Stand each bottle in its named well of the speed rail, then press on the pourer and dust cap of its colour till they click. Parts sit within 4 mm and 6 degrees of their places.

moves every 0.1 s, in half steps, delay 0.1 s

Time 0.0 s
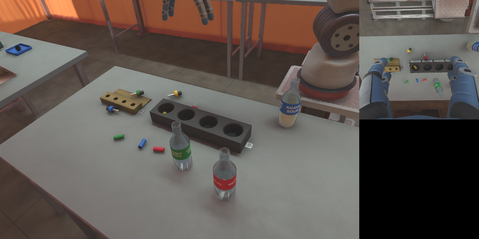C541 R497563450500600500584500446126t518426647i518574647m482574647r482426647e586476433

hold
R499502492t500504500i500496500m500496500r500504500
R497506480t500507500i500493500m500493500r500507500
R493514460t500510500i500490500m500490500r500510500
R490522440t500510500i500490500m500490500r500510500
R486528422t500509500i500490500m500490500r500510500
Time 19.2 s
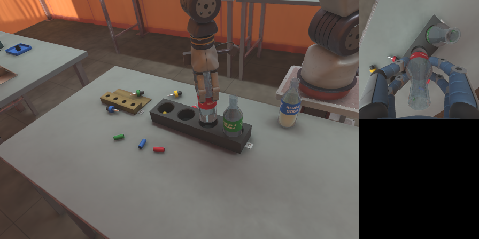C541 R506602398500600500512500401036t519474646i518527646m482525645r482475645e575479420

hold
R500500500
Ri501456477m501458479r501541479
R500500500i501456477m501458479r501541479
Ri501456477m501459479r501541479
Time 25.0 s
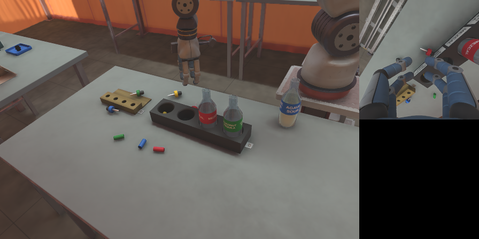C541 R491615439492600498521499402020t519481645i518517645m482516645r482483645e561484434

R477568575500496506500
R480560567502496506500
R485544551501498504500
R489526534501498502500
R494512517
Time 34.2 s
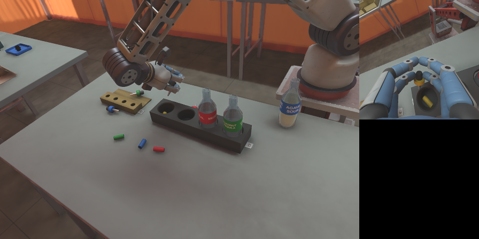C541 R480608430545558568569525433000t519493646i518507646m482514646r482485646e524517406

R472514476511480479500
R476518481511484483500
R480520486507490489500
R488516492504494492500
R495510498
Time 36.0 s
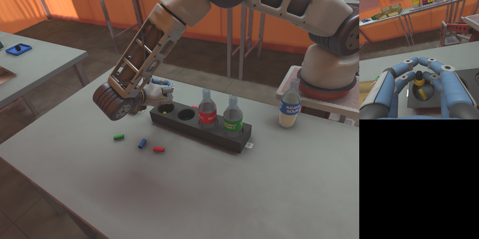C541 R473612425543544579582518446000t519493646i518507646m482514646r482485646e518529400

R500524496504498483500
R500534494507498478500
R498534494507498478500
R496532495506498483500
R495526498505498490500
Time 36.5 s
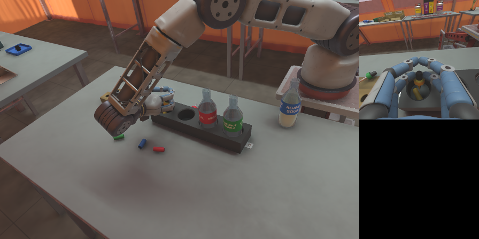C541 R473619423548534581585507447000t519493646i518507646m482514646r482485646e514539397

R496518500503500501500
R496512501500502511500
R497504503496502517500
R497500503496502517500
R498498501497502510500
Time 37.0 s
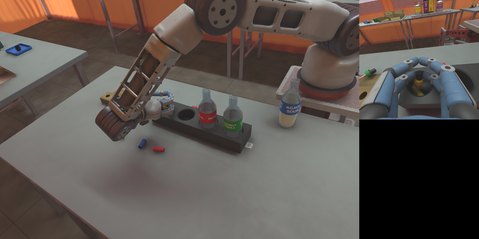C541 R472622424546536581584512447000t519493646i518507646m482514646r482485646e512543397

hold
R500500500
hold
hold
hold
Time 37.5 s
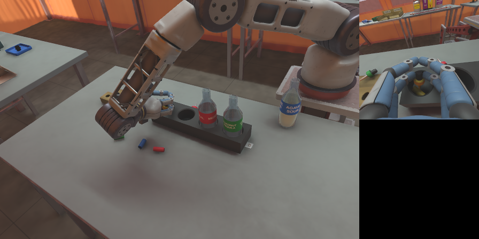C541 R471622424546538580583513446000t519493646i518507646m482514646r482485646e513541398

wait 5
R503498501492496496500
R504498500485492493500
R505496496479490489500
R503500490478492487500
R501500487480496492500
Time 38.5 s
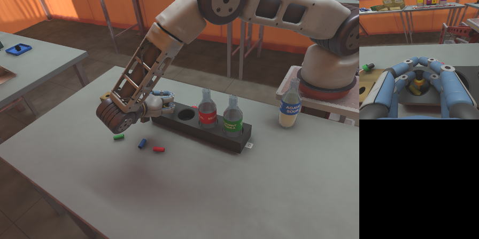C541 R472622423544546577587500451000t519493646i518507646m482514646r482485646e515536398

R501504487487498500500
R500504489496502508500
R497504493503504514500
R499502496511502513500
R502500499518498508500
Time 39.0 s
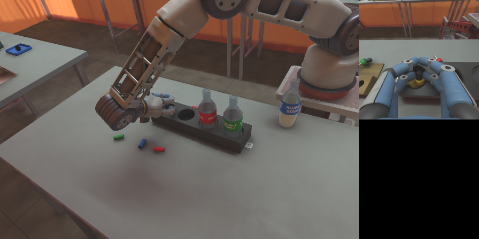C541 R472623420541550576586505450000t519493646i518507646m482514646r482485646e516534397

R504502499522498500500
R504498500521500494500r500504499
R503500503518500491500
R502500506515500490500
R502500506512500491500
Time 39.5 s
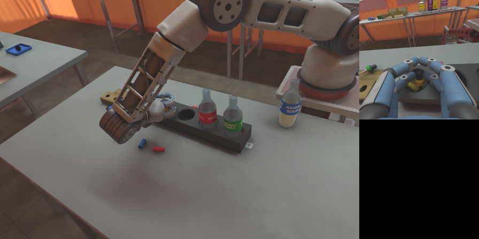C541 R473623421542536583587510452000t519493646i518507646m482514646r482485646e515540395

R501500504507500495500
R501500504503500497500
Rm500495499
hold
hold
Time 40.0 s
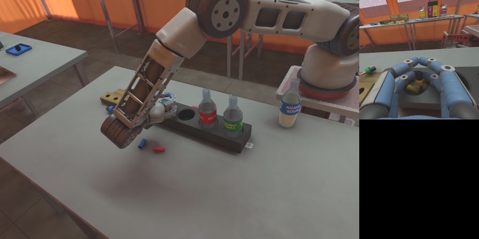C541 R473622422543530585588509452000t519493646i518507646m482515646r482485646e513543394

hold
hold
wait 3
R501496497503504507500
R498492494504506511500
R490488497504506511500
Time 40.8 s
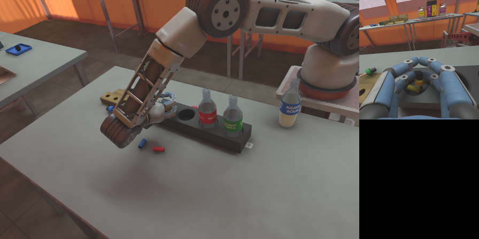C541 R473622421544531585586512451000t519493646i518507646m482515647r482485646e513543394

R484488502502504510500
R479494508501504508500
R480502510501504504500
R486510509505506502500
R494512507506508504500
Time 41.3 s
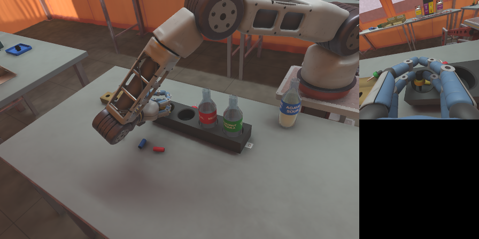C541 R469621422545532583583519448000t519493646i518507646m482514646r482485646e512544396

R498512505506504500500
R499508503505502496500
R501502502504500494500
R503498503504498492500
R501496504504498492500
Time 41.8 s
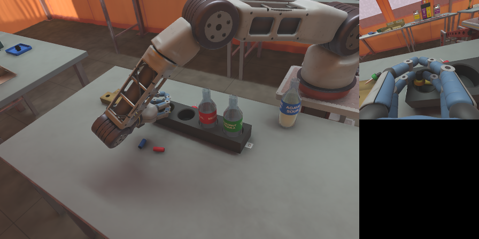C541 R469622423548527583582520446000t519493646i518507646m482514646r482485646e510550396

R501498502504498492500
hold
hold
hold
hold
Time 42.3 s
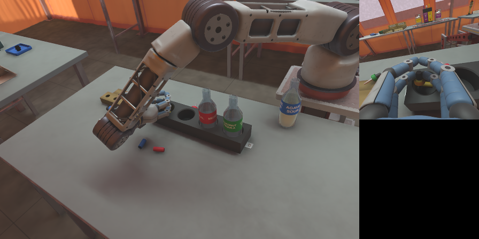C541 R469622424548523584583517447000t519493646i518507646m482514646r482485646e510551396

hold
hold
hold
hold
R503486501
R504472500498500501500
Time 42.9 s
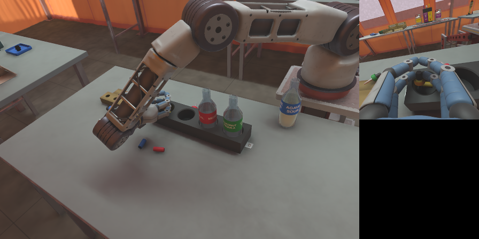C541 R469622424548523584583517447000t519493646i518507646m482514646r482485646e510551396

R505458502495504504500
R504456500491508505500
R503462501486512509500
R503476501482516513500
R501488502478520517500
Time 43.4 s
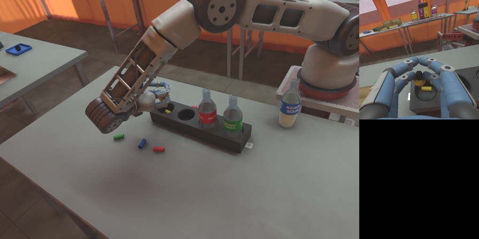C541 R470612424552533579579517441000t519493646i518507646m482514646r482485646e512542398

R498494501477524517500
R497498499475524518500
R498498501475526518500
R500498500476526515500
R498498501478526515500
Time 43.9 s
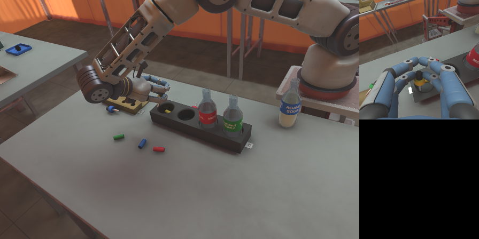C541 R470612423560557556561513422000t519493646i518507646m482514646r482485646e514533406

R498498501478528515500
R498498501478528515500
R499498503479528512500
R498498501479530512500
R499500503478532510500
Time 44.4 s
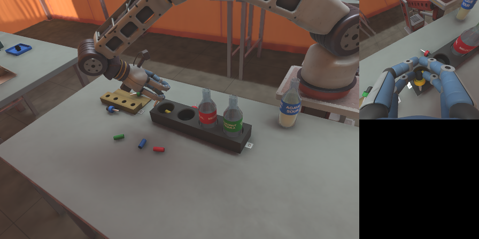C541 R470612423562573528538502408000t519493646i518507646m482514646r482485646e515527416

R501498502480532510500
R500498500482532509500
R498498501482532509500
R499500503481532507500
R501500502481534505500
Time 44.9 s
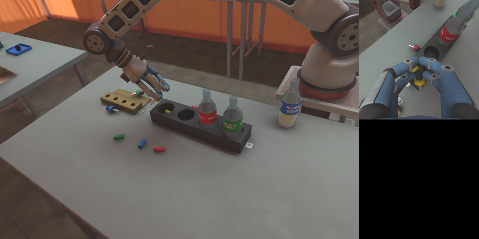C541 R470612422559581496511487401000t519493646i518507646m482514646r482485646e518522426

R500500500482534504500
R501498502484534504500
R501500502484534502500
R501502502483534500500
R500502500485536499500
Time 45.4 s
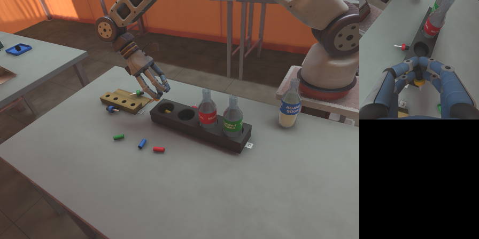C541 R470612421551579466480472406000t519493646i518507646m482514646r482485646e520518436

R500500500485536499500
R500500500485536499500
R501502502486532497500
R500500500490520497500
R500500500
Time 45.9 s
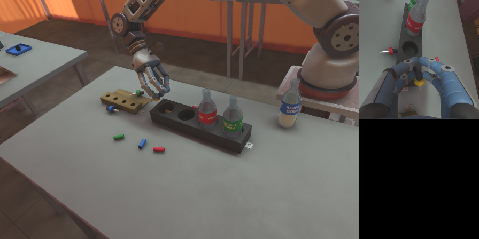C541 R469612421538572442453461421000t519493646i518507646m482514646r482485646e523516443

hold
hold
R500500500495514498500
R500502500490530495500
R503502501487536494500
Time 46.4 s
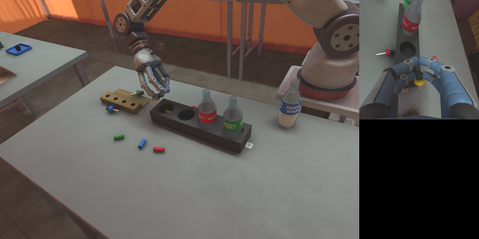C541 R469612420534570437446459426000t519493646i518507646m482514646r482485646e524515445

R502500499487534494500
R500500500488536492500
R502502499488536490500
R502502499488534490500
R502500499488534490500
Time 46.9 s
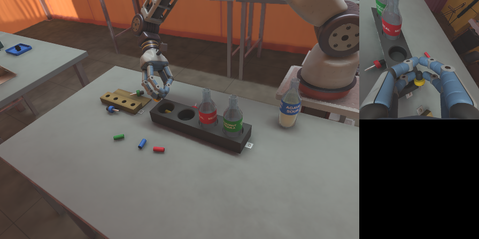C541 R469612420515560421423457453000t519493646i518507646m482514646r482485646e527512451

R502500499488534490500
R502500499489534489500
R501502497489534489500
R501502497489534487500
R502500499491534486500
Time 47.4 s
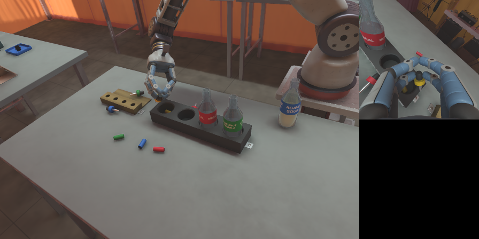C541 R469612419494550414409463484000t519493646i518507646m482514646r482485646e531510454

R501500497491534486500
R501500497491534486500
R501502497490534485500
R503500497490534485500
R503500497492534484500
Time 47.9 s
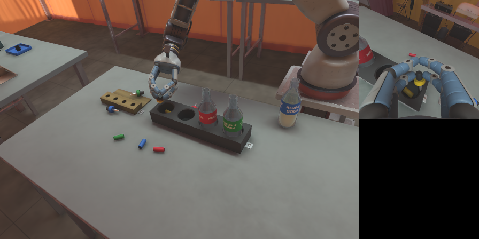C541 R468612418471544415405477520000t519493646i518507646m482514646r482485646e535506455

R501500497493534486500
R500500496493534486500
R500502496492534484500
R500500496492532484500
R500500496492532484500
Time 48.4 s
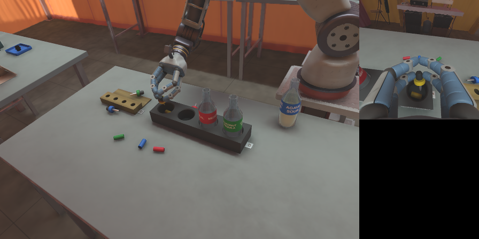C541 R468612418454544423412491548000t519493646i518507646m482514646r482485646e538502453

R500500496494534483500
R500500496494534483500
R502500495492532484500
R502506495493530486500
R501510497496524489500
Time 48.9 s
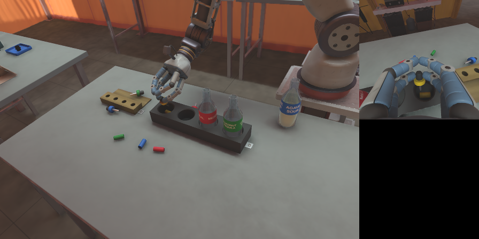C541 R468612417439547436430508571000t519493646i518507646m482514646r482485646e542497448

R501514497497516493500
R499512498499510496500
R500510500
R500504500
hold
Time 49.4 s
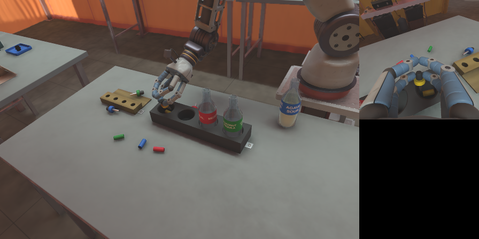C541 R468615416435549442439512578000t519493646i518507646m482514646r482485646e542497445

hold
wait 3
R503506503494506502500
R507514508489510504500
R511522511483516506500
R511524511482518509500
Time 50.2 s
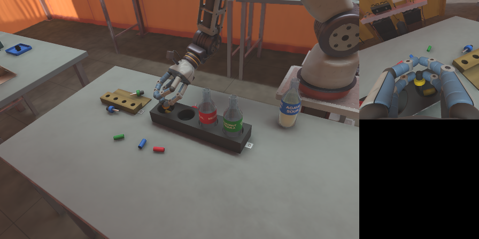C541 R469618418430543443444517581000t519493646i518507646m482514646r482485646e538501447

R510524509485518510500
R508520510490518508500
R507516506495516508500
R504512505497510510500
R503508503498498511500
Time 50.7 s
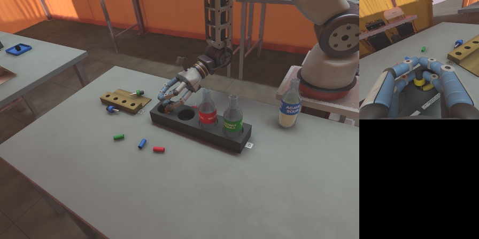C541 R470622420419532450455520587000t519493646i518507646m482514646r482485646e530509449

R501504504498484511500
R501500502499474513500
R501500502499468513500
R501500502499464513500
R501500502500464513500
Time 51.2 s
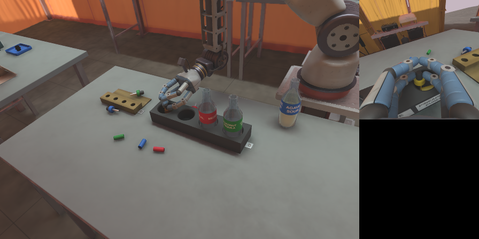C541 R471622420430522432434514574000t519493646i518507646m482514646r482485646e527516458

R500500500500464511500
R499500498500464511500
R498500501499464509500
R498502501498464507500
R496500500498464507500
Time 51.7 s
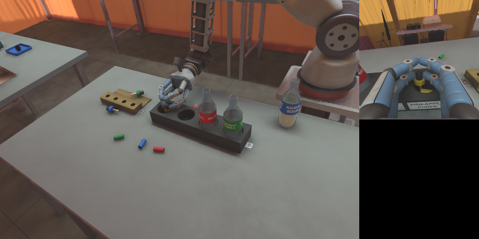C541 R472622420451517414414508551000t519493646i518507646m482514646r482485646e525520464

R496500500500464506500
R495500498500464506500
R493502498501462504500
R493500498501462504500
R495500498503464503500
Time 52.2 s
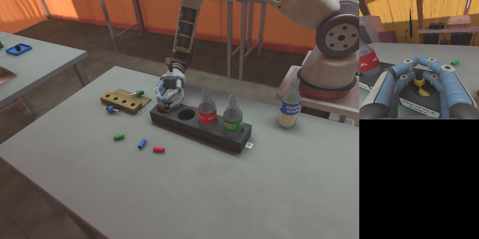C541 R471622419482515403402503519000t519493646i518507646m482514646r482485646e521528465

R494500496503464501500
R492500496503464501500
R495500498503468501500
R497500497503476501500
R497500499503488501500
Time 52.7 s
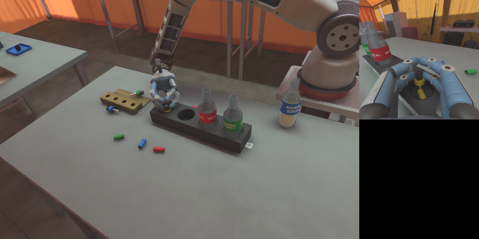C541 R471623418514518403401502486000t519493646i518507646m482514646r482485646e515536461

hold
hold
hold
R502500499501498502500
R501500497503498503500
R503498497506496504500
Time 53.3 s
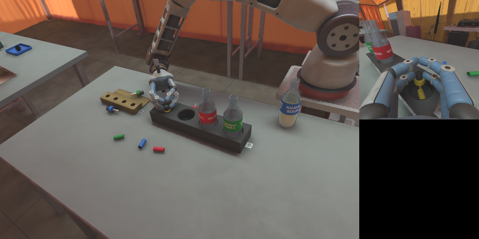C541 R471623418516519403401501484000t519493646i518507646m482514646r482485646e515536461

R503496497507496506500
R503496497508496505500
R503494497510494505500
R503494497512494504500
R500492496512494504500
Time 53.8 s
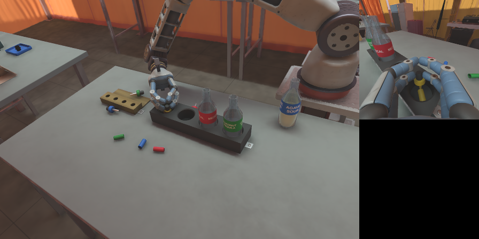C541 R472622418519527406402498480000t519493646i518507646m482514646r482485646e516532459

R502492495512494504500
R502494495512492504500
R502494495512492504500
R502494493512494504500
R502494493514494503500
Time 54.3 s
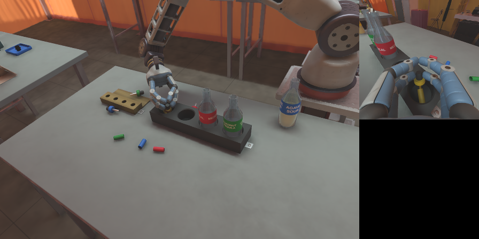C541 R472621416523538410404497473000t519493646i518507646m482514646r482485646e518527455

R502496493517494504500
R504498492517492506500
R504498492517494506500
R502498493519496506500
R502498495519496506500
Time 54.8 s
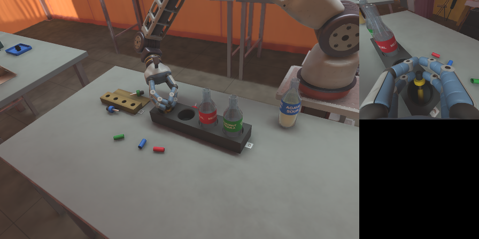C541 R473620415526551418405497468000t519493646i518507646m482514646r482485646e521521450

R502498495512496504500
R500500500508498504500
hold
R500500500503500501500
hold
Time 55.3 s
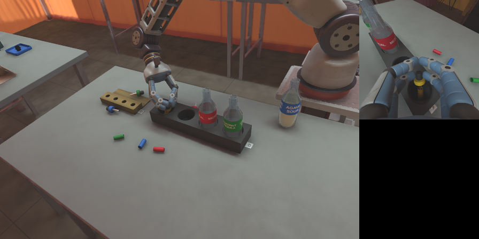C541 R474620414526561425406497465000t519493646i518507646m482514646r482485646e523516447

hold
hold
R499500503500502500500
R497500503500504500500
R497502503503506501500
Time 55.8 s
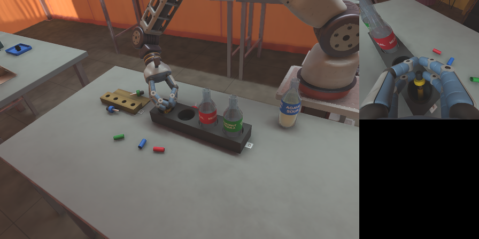C541 R473620414525561425406497466000t519493646i518507646m482514646r482485646e523516447

R497504503505506502500
R498506505508504504500
R499508503508502504500
R499510503508500504500
R498510501510498503500
